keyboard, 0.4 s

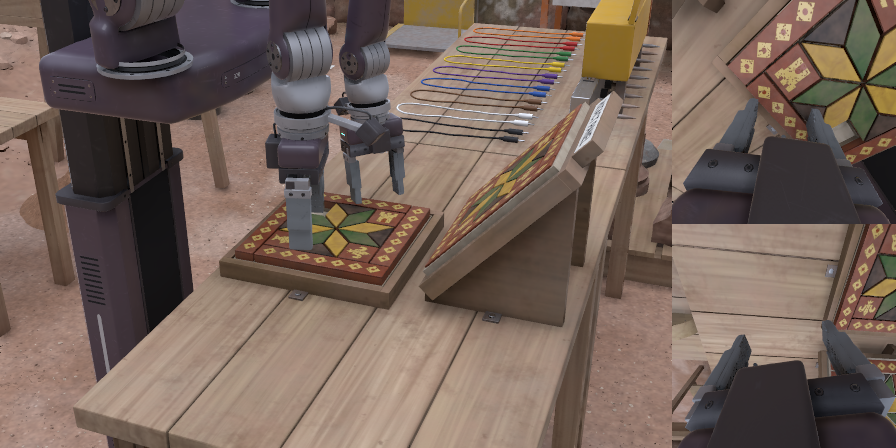R -50 524 1038, 0 100 0, 13 0 99, 94. L 53 640 1374, 8 99 -9, -95 5 -32, 65. Base. Camera 711, -1 45 89, 100 3 0

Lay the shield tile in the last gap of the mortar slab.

L> d90 f6 w17 i3 e4 j2
